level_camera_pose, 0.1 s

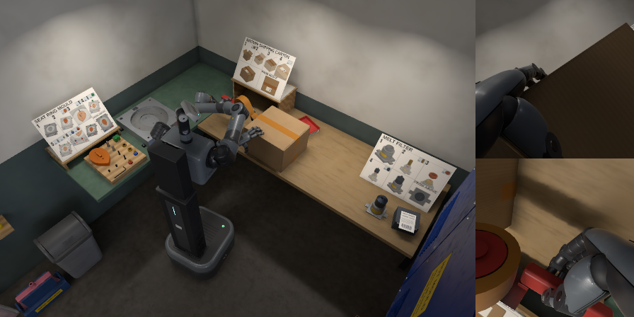R -76 1486 1799, 86 -1 51, 9 99 -12, 16, tips 16 30 123, 25 63 125, 6 61 124, -14 43 56. L 81 1549 1483, 68 66 33, -59 75 -29, 96, tips 16 37 106, 32 -130 106, 6 -131 107, -20 -130 103. Base. Camera 1694, -1 75 66, 100 2 0
R481871700586499551509599488016t500500500i500500500m500500500r500500500 L520887621568566533441575471096t500500500i500500500m500500500r500500500 B500500500

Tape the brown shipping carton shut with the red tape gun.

R481877702586498552512598484000t497528488i499480492m500489495 L520888621567567533440574470096i499505504m500506503r500500501
